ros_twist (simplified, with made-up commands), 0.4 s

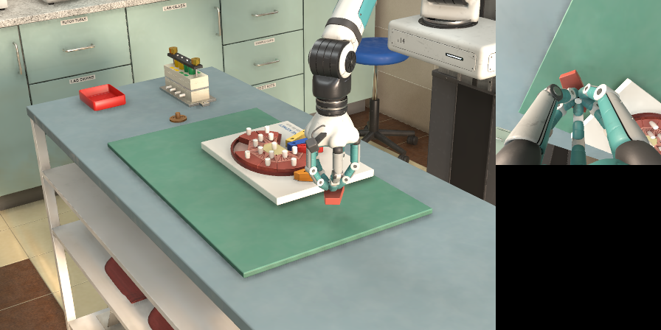R 629 275 927, 0 0 -100, -37 -93 0, 9, tips 0 -12 146, 12 -4 145, 7 10 146, -7 10 146, -12 -4 146. Base. Camera 1436 1347 1586, -45 -79 -42, -86 52 -4

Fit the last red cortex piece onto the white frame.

twist: {linear: {x: 0.005, y: -0.207, z: 0.045}, angular: {x: 0.00, y: -0.01, z: 0.09}}
gripper: {position: 0.000}
thumb: {thumb_x: 0.000, thumb_y: 0.000, thumb_z: 0.000}
index: {index_x: -0.003, index_y: 0.000, index_z: -0.003}
middle: {middle_x: -0.003, middle_y: -0.001, middle_z: -0.001}
ring: {ring_x: 0.002, ring_y: -0.001, ring_z: -0.001}
little: {little_x: 0.000, little_y: 0.000, little_z: 0.000}
cmd_vel: {linear: {x: 0.000, y: 0.000}, angular: {z: 0.000}}
